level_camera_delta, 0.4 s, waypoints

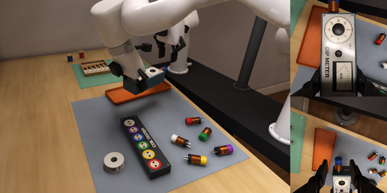R 95 293 783, 0 100 0, 71 0 -71, 52. L -25 345 646, 28 92 29, 71 0 -70, 65. Camera 475, 1 53 85, 100 -2 0

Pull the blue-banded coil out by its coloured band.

R487546489499500501500 L500499500501500499490
